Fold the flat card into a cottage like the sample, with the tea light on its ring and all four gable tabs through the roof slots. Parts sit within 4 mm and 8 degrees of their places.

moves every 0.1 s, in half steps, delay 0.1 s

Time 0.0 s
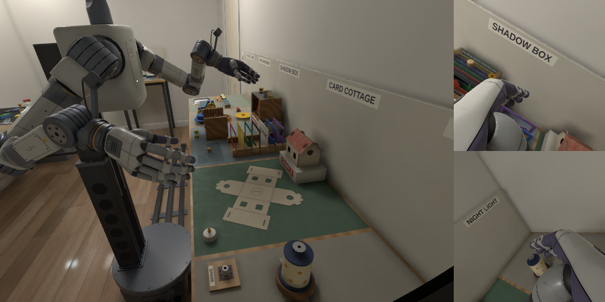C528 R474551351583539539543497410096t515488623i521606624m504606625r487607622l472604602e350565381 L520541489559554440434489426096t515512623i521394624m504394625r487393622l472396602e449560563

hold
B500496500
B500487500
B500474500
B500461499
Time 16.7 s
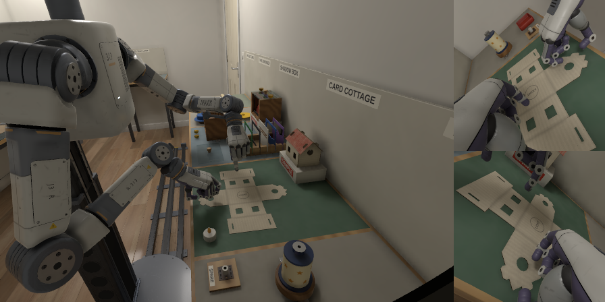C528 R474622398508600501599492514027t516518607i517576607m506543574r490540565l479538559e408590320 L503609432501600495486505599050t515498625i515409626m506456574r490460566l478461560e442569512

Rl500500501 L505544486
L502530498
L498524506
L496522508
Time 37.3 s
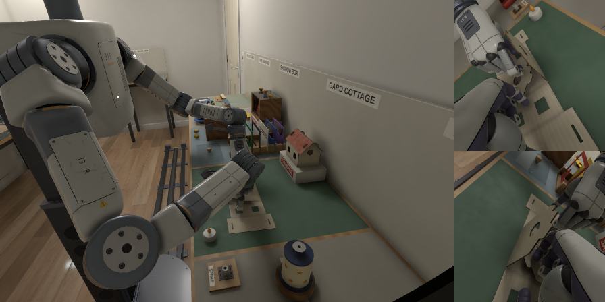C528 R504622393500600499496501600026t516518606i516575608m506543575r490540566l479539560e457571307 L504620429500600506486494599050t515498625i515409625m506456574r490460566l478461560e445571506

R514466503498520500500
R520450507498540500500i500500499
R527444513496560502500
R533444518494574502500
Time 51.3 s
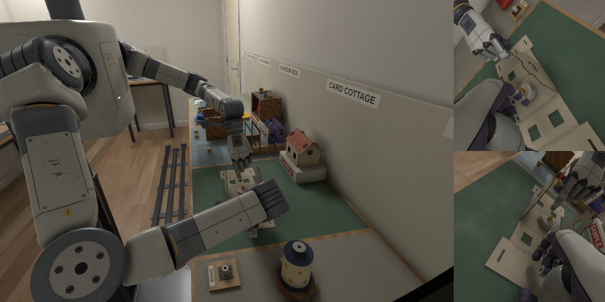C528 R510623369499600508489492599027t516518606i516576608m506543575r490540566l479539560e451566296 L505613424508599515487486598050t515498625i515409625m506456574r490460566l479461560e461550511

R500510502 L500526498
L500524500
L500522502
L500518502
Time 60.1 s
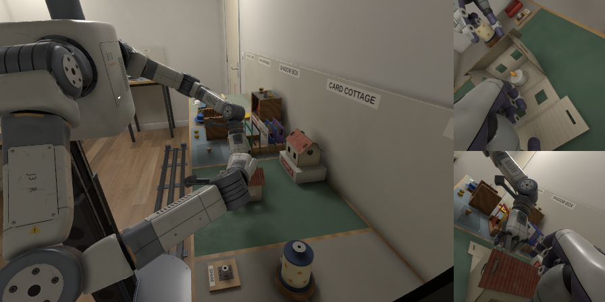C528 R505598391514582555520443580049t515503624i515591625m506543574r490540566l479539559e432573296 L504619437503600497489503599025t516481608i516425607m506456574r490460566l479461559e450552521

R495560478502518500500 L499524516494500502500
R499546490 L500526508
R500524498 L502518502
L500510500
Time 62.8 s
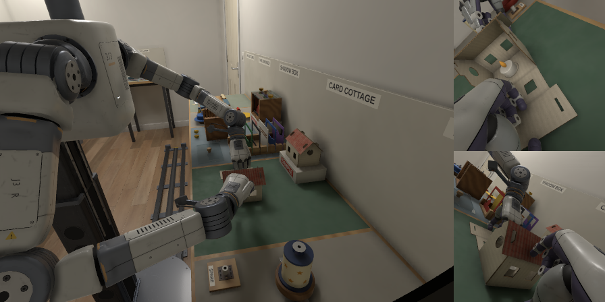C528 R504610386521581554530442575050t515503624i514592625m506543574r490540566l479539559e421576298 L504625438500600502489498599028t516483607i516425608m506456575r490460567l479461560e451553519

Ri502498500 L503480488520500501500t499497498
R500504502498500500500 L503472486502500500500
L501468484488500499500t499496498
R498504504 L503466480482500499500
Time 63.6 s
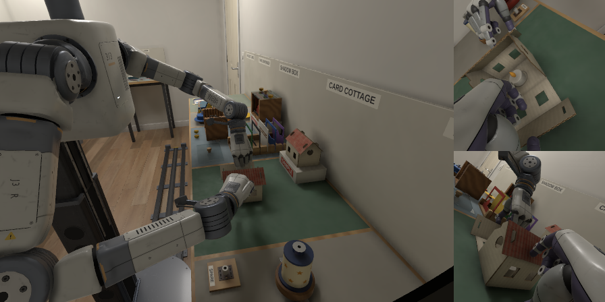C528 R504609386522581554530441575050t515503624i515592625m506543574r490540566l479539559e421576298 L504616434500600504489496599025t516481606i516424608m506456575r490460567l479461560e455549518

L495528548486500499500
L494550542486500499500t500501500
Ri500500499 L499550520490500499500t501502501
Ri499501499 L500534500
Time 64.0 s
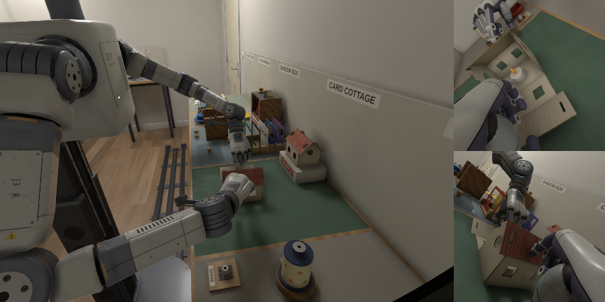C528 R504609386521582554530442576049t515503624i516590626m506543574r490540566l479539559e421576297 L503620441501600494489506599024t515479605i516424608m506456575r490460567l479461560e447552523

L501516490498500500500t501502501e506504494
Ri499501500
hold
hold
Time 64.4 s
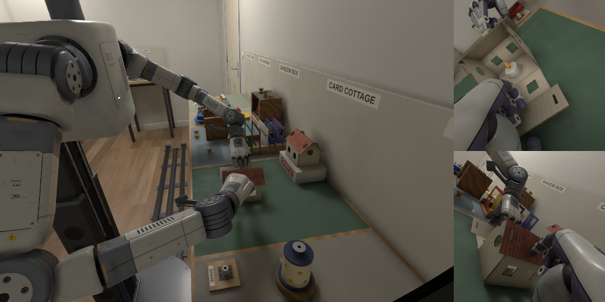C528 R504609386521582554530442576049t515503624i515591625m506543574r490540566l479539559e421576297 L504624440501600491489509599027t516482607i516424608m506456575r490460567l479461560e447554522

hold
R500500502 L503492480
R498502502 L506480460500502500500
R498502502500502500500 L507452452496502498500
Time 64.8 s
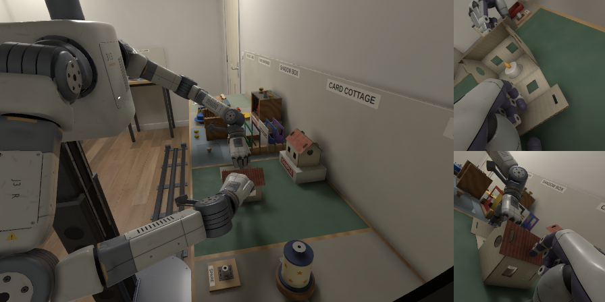C528 R504609386521582554530442576050t515503624i515591625m506543574r490540566l479539559e421576297 L504624439501600491489509599027t517482607i516424608m506456575r490460567l479461560e447554521

L506428458492500498500
L504420456488500499500
L503428448486500499500
L507440438482500499500
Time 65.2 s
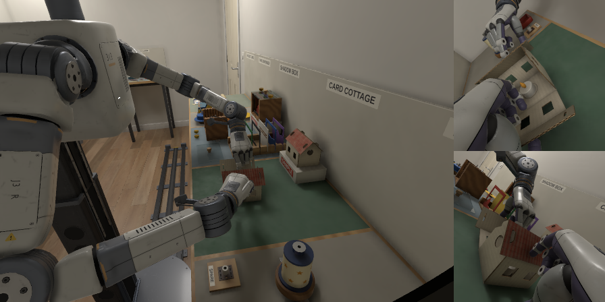C528 R504609386522582554531442576050t515503624i515591625m506543574r490540566l479539559e421576297 L505612430502599487489513599027t517482607i516424608m506456575r490460567l479461560e451552520

L508454433478500499500t499499500e515508479
L506466434472500498500e509518477
L507476440470500496500e499530476
L505486450470500496500t500499499
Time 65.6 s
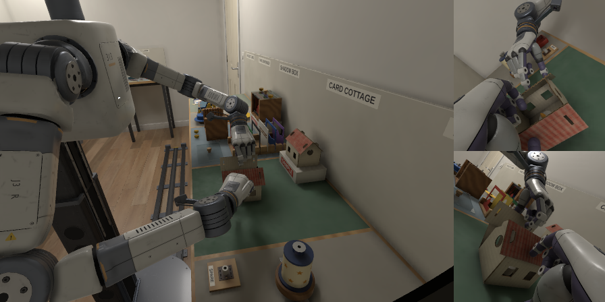C528 R504610386522582554531442575050t515503624i515592625m506543574r490540566l479539559e421576297 L506602419502597475490525596027t516482607i516424608m506456575r490460567l479461560e454553516

L506490458470500498500
L502496466474500497500
L502498472478500497500
L501500478482500499500
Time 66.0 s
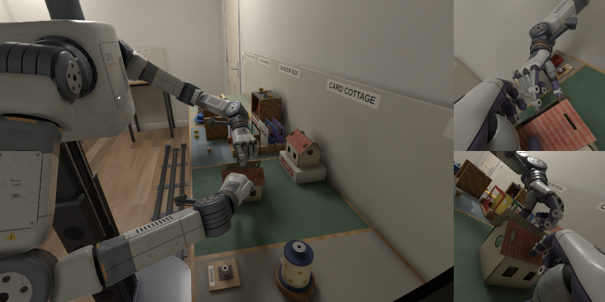C528 R504610386522582554531442576050t515503624i515592625m506543574r490540566l479539559e421576297 L507599407505589454491546588026t516481606i516424608m506456575r490460567l479461560e451561511

L503502482488500499500
L501504486494500498500t500501500
R500504500 L501506490
R500506500 L500508494
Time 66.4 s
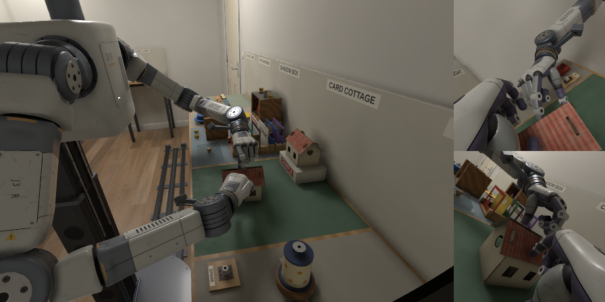C528 R504609386522582554531442576050t515503624i515591625m506543574r490540566l479539559e421576297 L508599403506584446491554584026t516482606i516424608m506456575r490460567l479461560e450566508

Ri500499501 L500510496
Lt501500501
Ri501498501
L500498496
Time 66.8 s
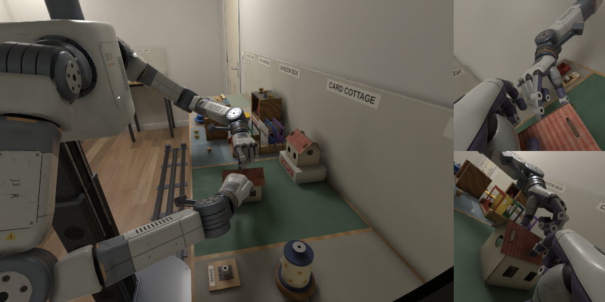C528 R503610386522581554531442575050t515503624i514592626m506543574r490540566l479539559e420576298 L508600403506584446491554584026t516482606i516424608m506456575r490460567l479461560e450566507

R502502500i501498500 L500494496t500501501
L500492496
R500500502
R500500502
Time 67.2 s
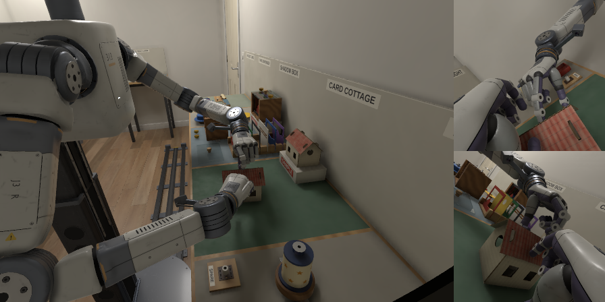C528 R504610386522581554531442575050t515503624i515592626m506543574r490540566l479539559e420576298 L508599402506584446491554584027t516482607i516424608m506456575r490460567l479461560e450566507

hold
Lt500500499
R495490486t500498500i501501499 L493492520498494500500t499506507i499490511
R486468463500504500500i501502499 L483474553498486500500t500512515i499483518e465478560
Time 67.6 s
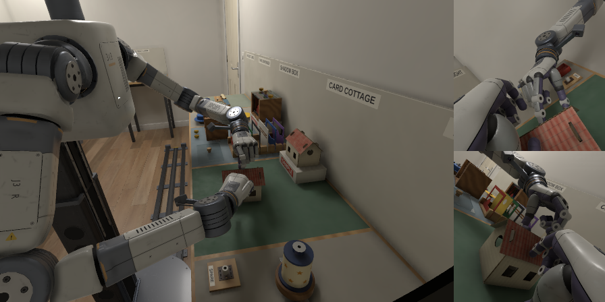C528 R504610386522582554531442575049t515503624i515591626m506543574r490540566l479539559e421576298 L508598403506584446491554584027t516483607i516424608m506456575r490460567l479461560e450566507

R477448443500510500500i500503500 L470466578498476500500t498515516i499486514
R472440435500516500500 L460472582498466500500t500510509
R474438435502520500500e445436449 L454484577498460498500t502505503i500499501
R476438435502522500500e441434455 L456488572498458498500t501502501
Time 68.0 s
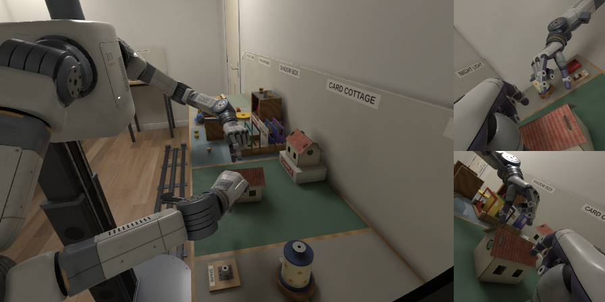C528 R500600375526581552537442573052t515501624i516593625m506543574r490540566l479539559e414568290 L502593417516583447476555580051t515498624i515408625m506456575r490460567l479461560e440561521

R481448445502518500500e446444467 L460490566496460498500t499502500e425456566
R486464463502514500500 L463490560496464500500t498501500e410490541
R493478476 L463492556496466500500
R497490488500504500500 L463492560496464498500
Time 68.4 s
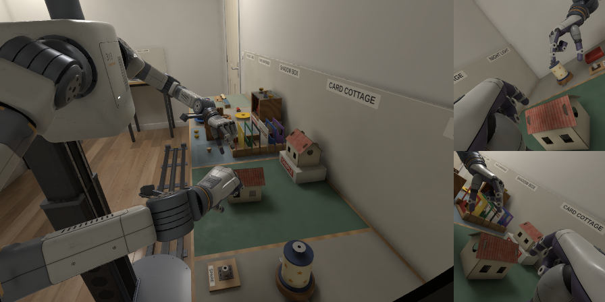C528 R496591366532581550544441568052t515501624i515593626m506543574r490540566l479539559e404557283 L495591429529582451459557571053t515500624i515407625m506456575r490460567l479461560e424554534

R500496496 L463494560498464498500e376528501
R500500500 L471496550500470500500e402520495
L484498533500480500500
L495500514500490500500
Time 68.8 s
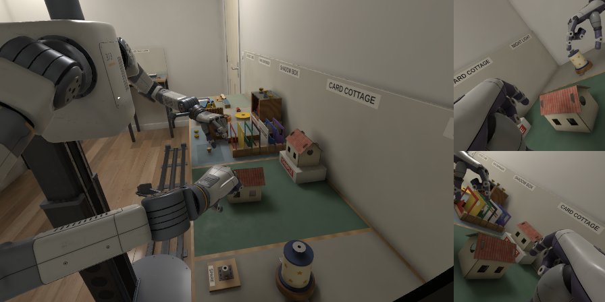C528 R496589365532581549545441567052t515501624i515593626m506543574r490540566l479539559e402556282 L488589441541581458443559558053t515500624i515407625m506456575r490460567l479461560e401559535

L498500504
hold
hold
hold
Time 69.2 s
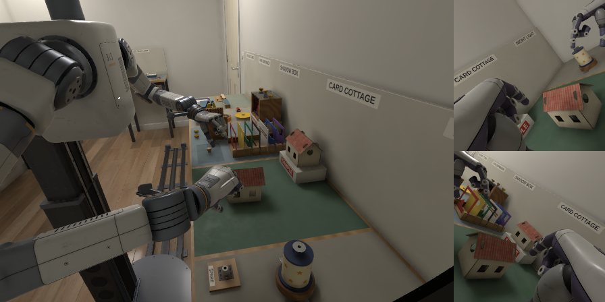C528 R496589365532581549545441567052t515501624i515593626m506543574r490540566l479539559e402556282 L488589442542581459442559556053t515500624i515407625m506456575r490460567l479461560e397560534

hold
hold
hold
hold
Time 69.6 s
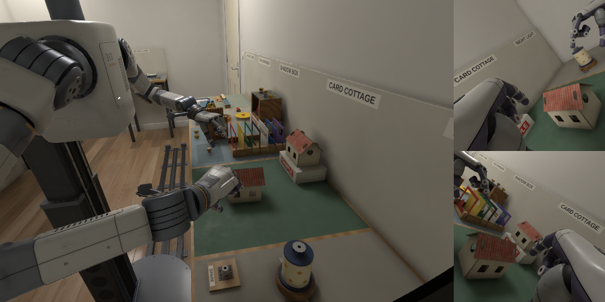C528 R496590365532581549545441567052t515501624i515593626m506543574r490540566l479539559e402556282 L488589442542581459442559556053t515500624i515407625m506456575r490460567l479461560e397560534

hold
hold
hold
hold
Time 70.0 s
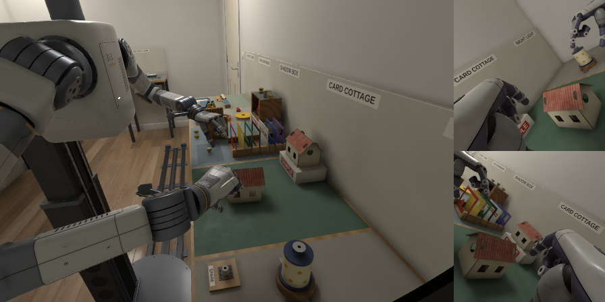C528 R496590365532581549545441567052t515501624i515593626m506543574r490540566l479539559e402556282 L488589442542581459442559556053t515500624i515407625m506456575r490460567l479461560e397560534

done
